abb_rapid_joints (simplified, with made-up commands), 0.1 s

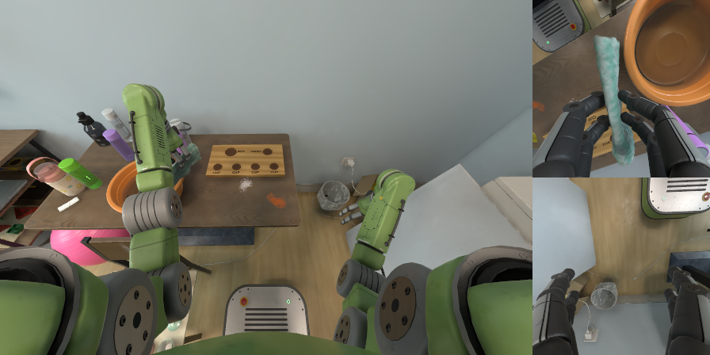R joints 30 -14 51 76 120 148 0, 413 -392 787, 0 0 -100, 1 100 0, 126, tips 18 -74 147, 18 74 147, -18 74 147, -18 -74 147. L joints 16 16 75 27 108 161 -25, 568 334 967, 1 1 -100, 45 89 1, 0, tips 19 2 146, 18 -13 146, -18 -8 147, -18 6 147. Torso joints 644. Base. Head 0 53. Camera 108 0 1482, 60 0 -80, 0 -100 0
T_ROB_R: MoveAbsJ [30.3,-14.2,50.7,76.2,119.8,147.9,0.0], v10, fine, tool0;
T_ROB_R: g_MoveTo 126.1;
T_ROB_R: Set_thumb [18.4,-73.8,146.7];
T_ROB_R: Set_index [18.4,73.6,146.7];
T_ROB_R: Set_middle [-18.4,73.6,146.7];
T_ROB_R: Set_ring [-18.4,-73.6,146.7];
T_ROB_L: MoveAbsJ [15.6,16.4,74.6,27.1,107.8,161.4,-24.5], v10, fine, tool0;
T_ROB_L: g_MoveTo 0.0;
T_ROB_L: Set_thumb [18.6,2.2,146.1];
T_ROB_L: Set_index [18.4,-12.8,146.3];
T_ROB_L: Set_middle [-18.4,-8.0,146.6];
T_ROB_L: Set_ring [-18.4,6.5,146.7];
Set_torso [644.3];
Set_base [0.0,0.0,0.0];
Set_head [0.0,53.2];

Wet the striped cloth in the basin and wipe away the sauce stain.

T_ROB_R: MoveAbsJ [30.3,-14.2,50.8,76.3,119.8,147.9,0.0], v10, fine, tool0;
T_ROB_L: MoveAbsJ [11.1,13.6,77.6,26.5,109.0,160.8,-29.0], v300, fine, tool0;
T_ROB_L: Set_thumb [18.4,-23.3,129.5];
T_ROB_L: Set_index [18.4,24.1,123.5];
T_ROB_L: Set_middle [-18.4,29.5,121.1];
T_ROB_L: Set_ring [-18.4,-30.0,121.2];
Set_base [0.0,0.1,0.0];
